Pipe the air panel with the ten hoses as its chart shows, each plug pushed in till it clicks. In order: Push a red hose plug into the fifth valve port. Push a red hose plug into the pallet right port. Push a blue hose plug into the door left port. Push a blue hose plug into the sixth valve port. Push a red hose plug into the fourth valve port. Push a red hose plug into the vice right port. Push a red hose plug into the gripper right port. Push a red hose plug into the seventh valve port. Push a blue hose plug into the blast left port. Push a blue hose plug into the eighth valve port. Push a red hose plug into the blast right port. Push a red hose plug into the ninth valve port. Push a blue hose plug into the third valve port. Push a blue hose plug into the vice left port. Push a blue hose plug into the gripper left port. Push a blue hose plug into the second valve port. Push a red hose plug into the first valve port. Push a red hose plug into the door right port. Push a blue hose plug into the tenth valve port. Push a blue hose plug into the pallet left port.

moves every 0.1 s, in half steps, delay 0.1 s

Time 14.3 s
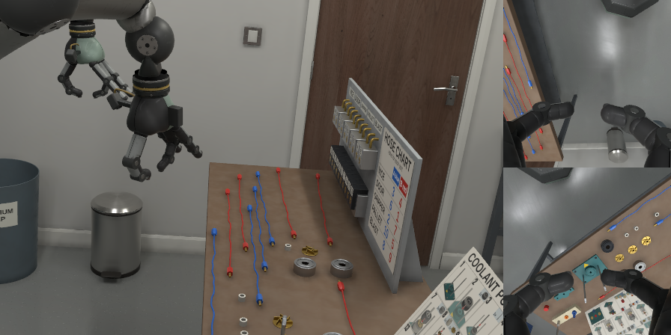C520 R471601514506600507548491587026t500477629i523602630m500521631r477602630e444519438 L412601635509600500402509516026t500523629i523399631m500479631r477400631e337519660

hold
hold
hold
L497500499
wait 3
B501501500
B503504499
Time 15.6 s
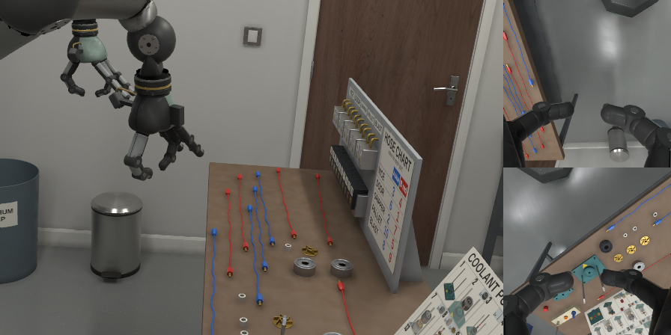C520 R472601517506600507549491587026t500477629i523602630m500521631r477602630e444519444 L414601638509600500402509517026t500523629i523399631m500479631r477399631e340519667

B521525491
B524529490
B527533488
B530537487
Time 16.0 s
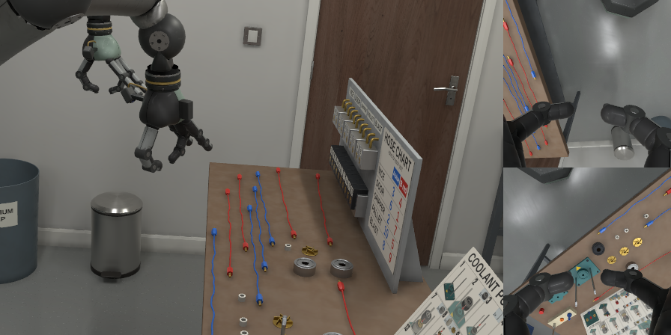C520 R475601528506600507551491585026t500477629i523602630m500521631r477602630e446519456 L421601652509600500402509520026t500523629i523399631m500479631r477400631e349519683

B533540486
B535542485
B538545484
B540548483
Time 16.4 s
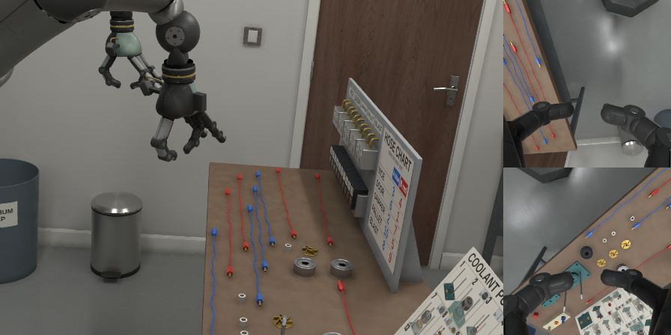C520 R481601545506600506555491583026t500477629i523602630m500521631r477602630e448519475 L432601671509600499403509524026t500523629i523399631m500479631r477400631e362519706

B542550482
B543552481
B544553481
B545554481
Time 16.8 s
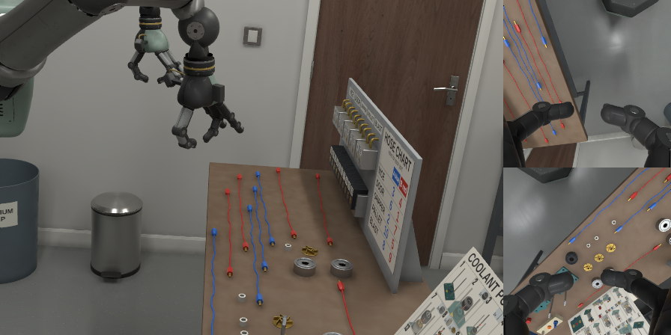C520 R489601566507600506560491580026t500477629i523602630m500521631r477602630e452519498 L448601694509600499405509529026t500523629i523399631m500479631r477399631e379519733

B547556480
B547556480
B546556480
B546556480
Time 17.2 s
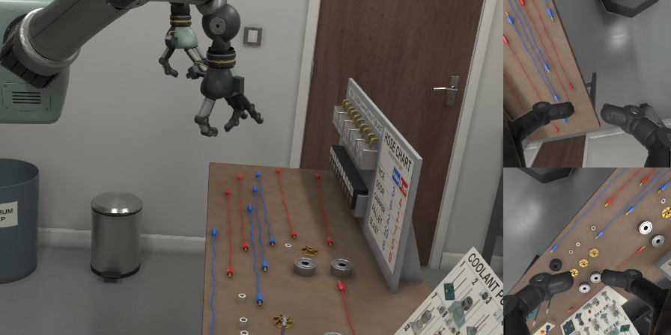C520 R499601588507600506565491576026t500477629i523602630m500521631r477602630e458519522 L465601718509600498407509535026t500523629i523399631m500479631r477400631e400519762

L497498499 B546555480
L496498498502500499500 B546554481
L498498497 B545553481
B543551482
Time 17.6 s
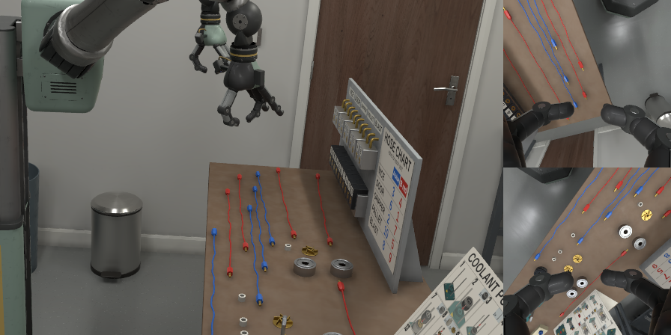C520 R510601609507600505569491572026t500477629i523602630m500521631r477602630e466519545 L485601741509600498409509541026t500523629i523399631m500479631r477400631e422519788

B542551482
B539548483
B537545484
B535542485
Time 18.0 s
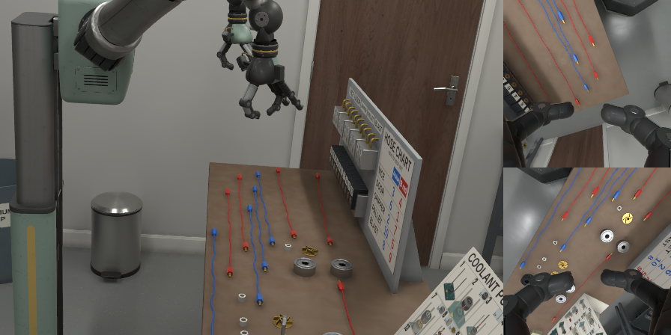C520 R522601627508600505573491568026t500477629i523602630m500521631r477602630e473519565 L503602761509600497411509546026t500523629i523399631m500479631r477400631e442519810

B533539486
B530536487
B527533488
B524529490
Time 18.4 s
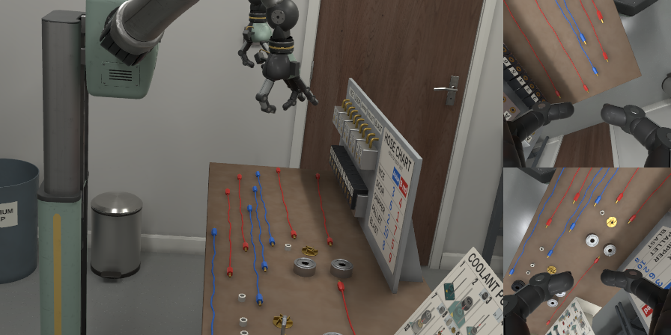C520 R531601641508600504576491565026t500477629i523602630m500521631r477602630e480519581 L519601775509600497413509549026t500523629i523399631m500479631r477400631e459519827

B520525492
B517521493
B513517494
B510512495
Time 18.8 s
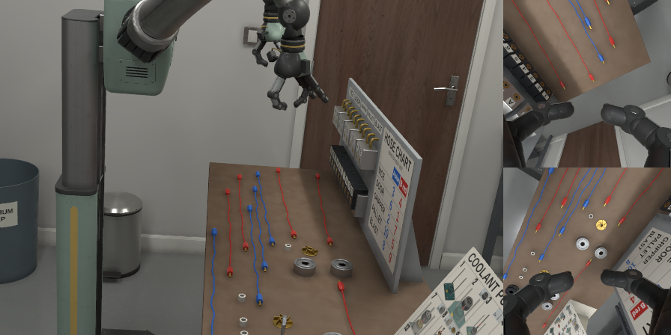C520 R537601649508600504577491563026t500477629i523602630m500521631r477602630e484519589 L528601784508600497415509551026t500523629i523399631m500479631r477399631e469519836

B507508497
B504504498
hold
hold
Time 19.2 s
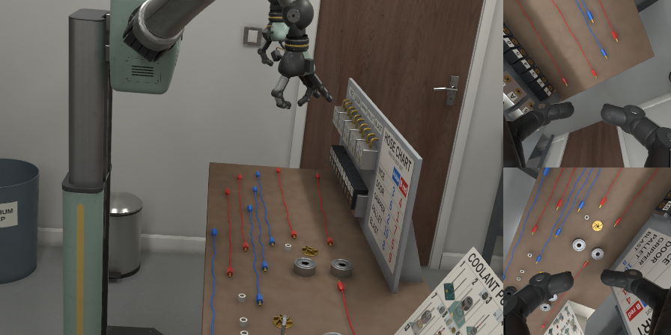C520 R539601651508600504578491562026t500477629i523602630m500521631r477602630e485519591 L531601786508600497415509552026t500523629i523399631m500479631r477400631e471519838

hold
hold
hold
R500508504498502501500 L502510503501498502500
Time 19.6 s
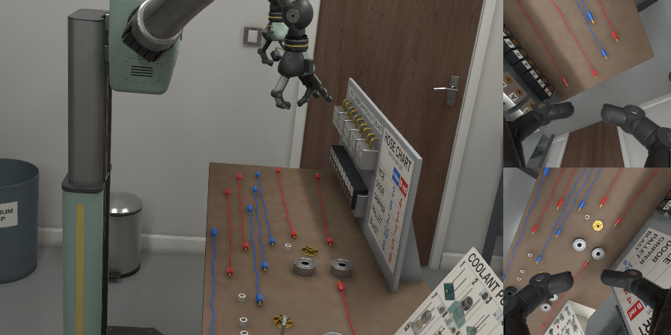C520 R539601651508600504578491562026t500477629i523602630m500521631r477602630e485519591 L531601785509600497415509552026t500523629i523399631m500479631r477400631e471519838

R502522508499506503500 L505524504502496503500
R510552517498516508500 L513554506502490508500
R518582526496524512500 L522584510503484512500
R525602534495530515500e582524556 L532606514505480516500e571532471
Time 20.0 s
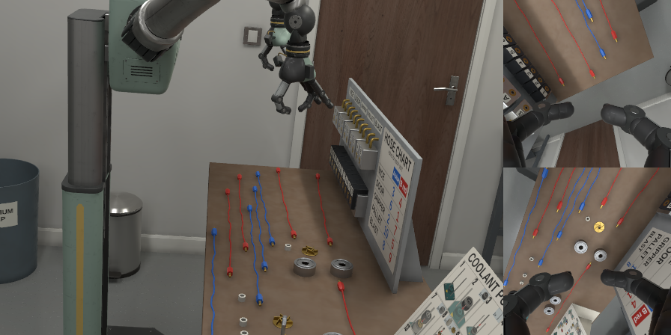C520 R540610653504600502583496555026t500477629i523602630m500521631r477602630e495521597 L533610786504600499412504547026t500523629i523399631m500479631r477400631e480523835

R526612536496532516500e585534564 L534616515506476518500e576538464
R524618537494532517500e587558564 L533620516505476516500e580558466
R523616535495534515500e584582559 L530620515505478516500e576580471
R522614536495534515500 L528618516506476515500e572582464
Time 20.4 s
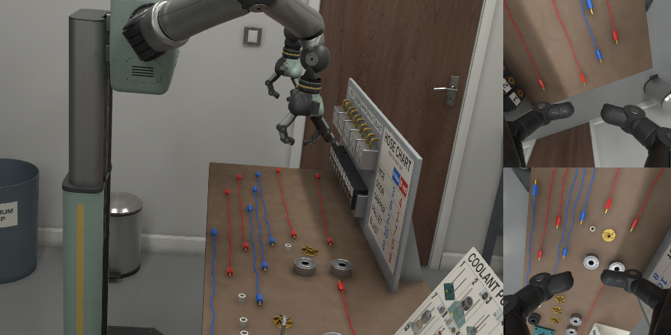C520 R547635662490599498594510534026t500477629i523602630m500521631r477602630e513533611 L541636790490599502406490531026t500523629i523399631m500479631r477400631e497535828

R523614535496532516500 L528618516506476515500
R526612536495532515500e558604566 L530616515505478516500e564598448
R524612537495532515500e547608567 L530616515505480516500
R522606533496526512500e536594572 L530606515504484511500
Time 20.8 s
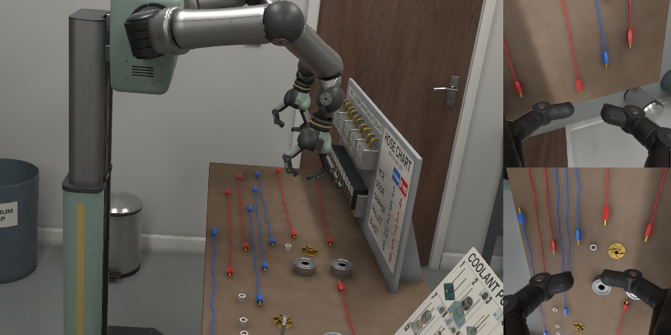C520 R552661670476597498597524508026t500477629i523602630m500521631r477602630e526555626 L548663794476597503404475513026t500523629i523399631m500479631r477400631e510555817

R521592532497518507500e524584567 L529588513503490505500e534584445
R515576526499510503500e515576556 L523570512501494502500e524578455
R511558522 L518552510
R506534515 L510530506
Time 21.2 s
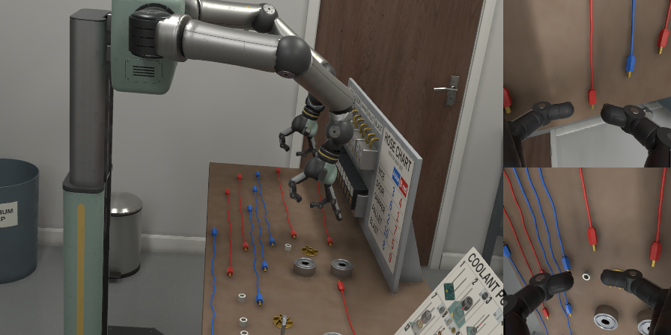C520 R556681676470595499595530496026t500477629i523602630m500521631r477602630e530570638 L555681797470595503405470506026t500523629i523399631m500479631r477399631e516571807

R502516508 L504512502
R501506502 L500502500502500499500
hold
hold
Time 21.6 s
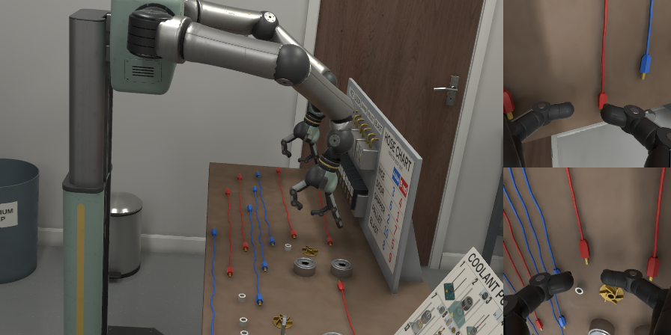C520 R558685678471596499596529496026t500477629i523602630m500521631r477602630e530572640 L556685797471596503405470506026t500523629i523399631m500479631r477400631e516573806

hold
R495502499 L499502498
R493508497 L503508498500498500500
R493516497500498500500 L509516495500496500500
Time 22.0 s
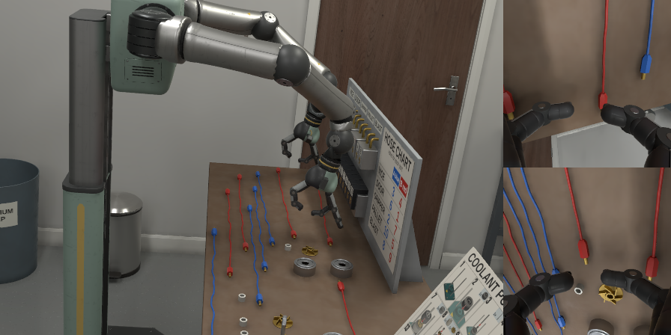C520 R557685678471596499596529496026t500477629i523602630m500521631r477602630e530573639 L557685797471596503405471506026t500523629i523399631m500479631r477400631e517574804

R494524494500496500500 L512524493499496498500
R492528495500496500500 L510528494501496497500
R493526497 L503526498
R496522498 L499520498500500500500
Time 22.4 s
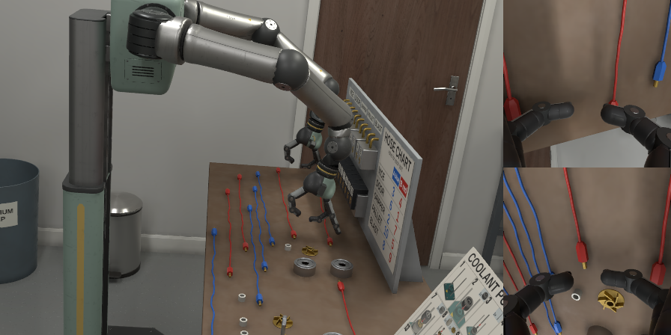C520 R556691677471596499596529499026t500477629i523602630m500521631r477602630e529576641 L560691796471596503404471503026t500523629i523399631m500479631r477399631e518580799

R495518499 L497516499
R488510500500500500500 L487510498
R474504499 L471504499
R461500497 L460500499i500498498r500498498
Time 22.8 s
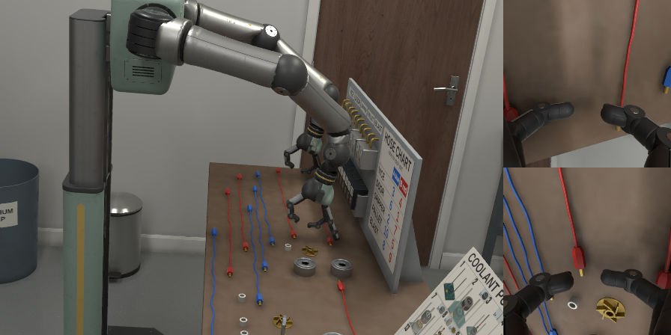C520 R555694677471596499596529499026t500477629i523602630m500521631r477602630e529578640 L559694796471596503404471503026t500523629i523399631m500479631r477399631e517581801

R453498495 L450498497i500498498
R461498497 L445498498r500498498
R477500497 L447498497r500496496
R490500499 L457498498i500501501r500496496
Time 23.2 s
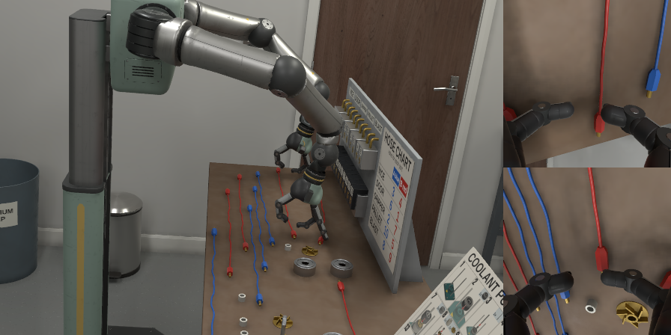C520 R547694677471596498596529499026t500477629i523602630m500521631r477602630e528578634 L548695796472596503404471503026t500523629i523399631m500479631r477400631e513578812

R496500500 L471500499i500498498r500496497
L483500499i500498498
Li500498498r500498498
Li500497498
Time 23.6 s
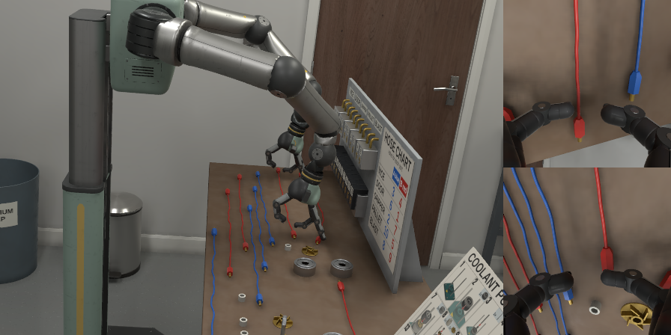C520 R546695677471596498596529499026t500477629i523602630m500521631r477602630e528578634 L543695795471596503404471503026t500523629i523399630m500479631r477397629e511578815

hold
Li500497497
Li500499499
hold
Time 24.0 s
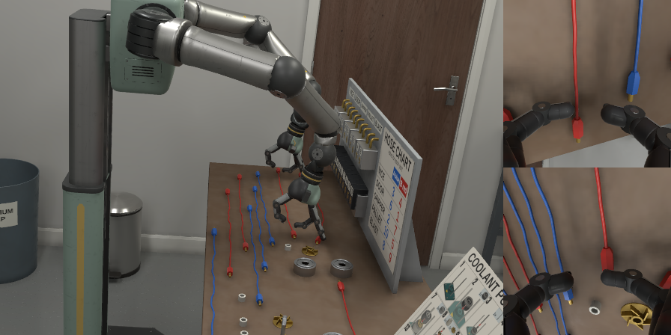C520 R546695677471596498596529499026t500477629i523602630m500521631r477602630e528578634 L543695795471596503404471503026t500523629i523396628m500479631r477397629e511578815

R499494498 L499492498i500501501
R501486497 L500486500
R508474498501500497500 L505474501500500496500
R521468497501500490500 L515466502500500488500
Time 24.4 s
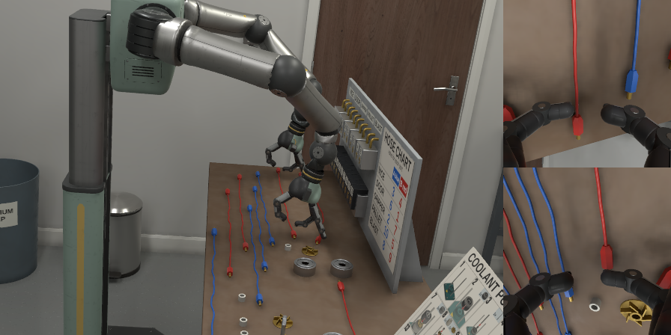C520 R547692676471596499596529499026t500477629i523602630m500521631r477602630e528577633 L544692796472596503404472503026t500523629i523397629m500479631r477397629e510576816

R545478489500500477500 L532478507500500477500
R567496483499500468500 L543496509498500466500
R575508481499500463500e499496491 L547506509498498462500
R567512483500500465500e497498490 L540510509499498468500e482500525
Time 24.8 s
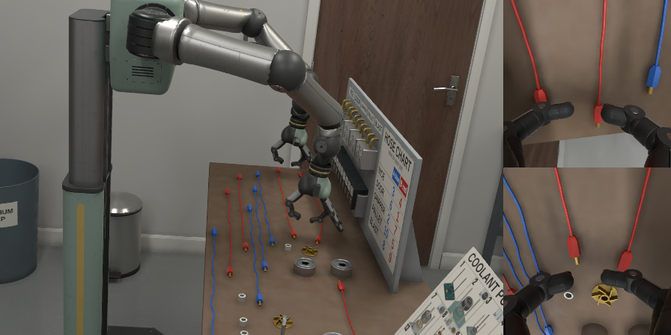C520 R561690674492600498600508499026t500477629i523602630m500521631r477602630e527574629 L553690797494600502400494503026t500523629i523397629m500479631r477397629e505573824

R545508489502500476500e497506490 L524508505499500479500
R522504494502500487500e496510493 L510502501500500488500
Re500510500
L497498499
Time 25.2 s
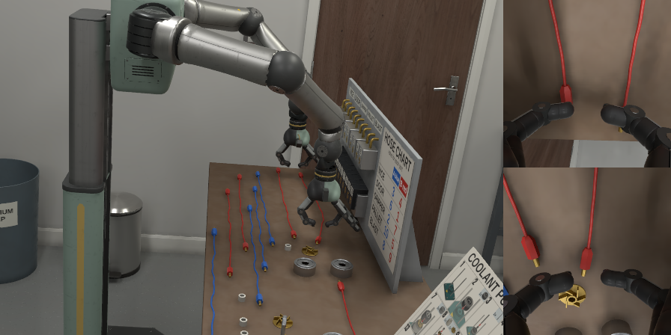C520 R568692672504600499600496499026t500477629i523602630m500521631r477602630e526574627 L557692798504600502400504503026t500523629i523397629m500479631r477397629e504573827

hold
hold
R499500498 L499500498
R499508498499508498500 L506506499500498500500
R500516500499516498500 L516514500500494500500
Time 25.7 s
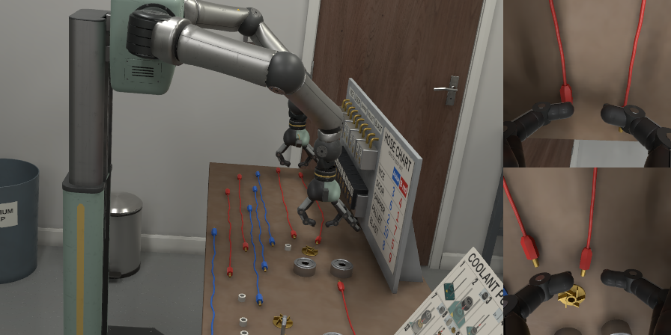C520 R569692672504600499600496498026t500477629i523602630m500521631r477602630e526575627 L557692798505600502400504502026t500523629i523397629m500479631r477397629e504574826

R501526502500526500500 L526522501500488500500
R501534502498532501500 L532528502500486500500
R501532502500526500500 L524528502500490500500
R498526501500516500500 L513526502500494500500
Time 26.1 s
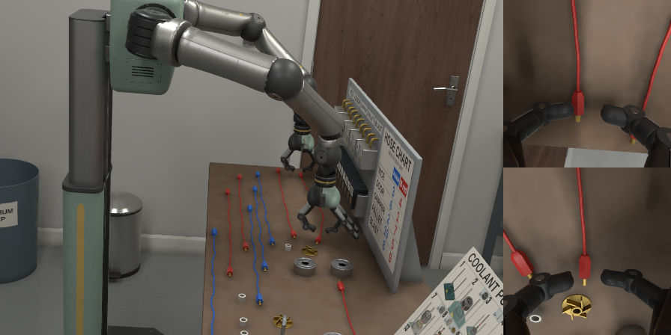C520 R569699673504600497598496478026t500477629i523602630m500521631r477602630e526581630 L564698799504600502400504494026t500523629i523397629m500479631r477397629e507579820

R497522499499508498500 L503522501
R497518499 L497518499
R497514499 L497510499
R500506500 L499502498
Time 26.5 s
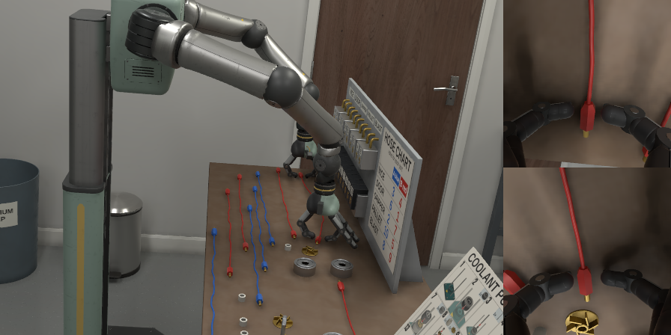C520 R569704672504600496596495473026t500477629i523602630m500521631r477602630e526585632 L565702799504600502400504492026t500523628i523397629m500479631r477397629e508582818

R500504500 L499500498
Lt500500501
R499502498 L499502498
R499500498t500499502
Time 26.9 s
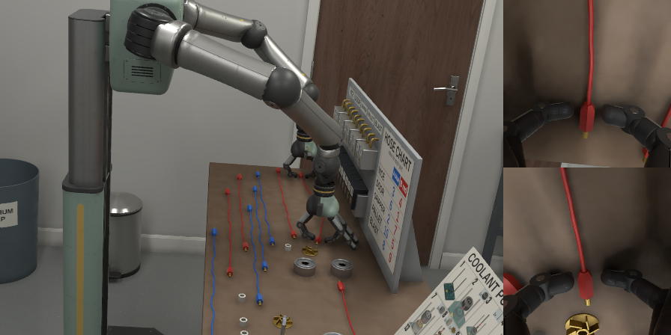C520 R569704672504600497596495473026t500478628i523602630m500521631r477602630e526585632 L565702799504600502400504492026t500523628i523397629m500479631r477397629e508582818

hold
L497500499t500500502
Rt500499502
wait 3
R497504499500500500500t500498502 L500502500
L500504500t500501501
